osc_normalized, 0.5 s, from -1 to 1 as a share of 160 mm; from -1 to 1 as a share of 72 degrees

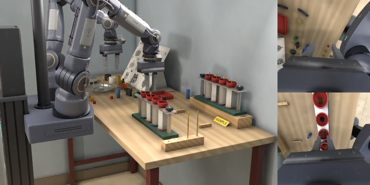R 398 -232 167, 0 -3 -100, -100 0 0, 20. L 331 88 207, 0 0 -100, -96 -27 0, 57. Base. Camera -265 -1573 549, 40 88 -26, 91 -41 0

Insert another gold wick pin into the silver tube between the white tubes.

[0.036, -0.461, 0.178, 0.007, -0.002, 0.000, 0.57, 0.000, 0.000, 0.000, 0.000, 0.000, 0.000, -0.04, 0.000, 0.000, 0.000]
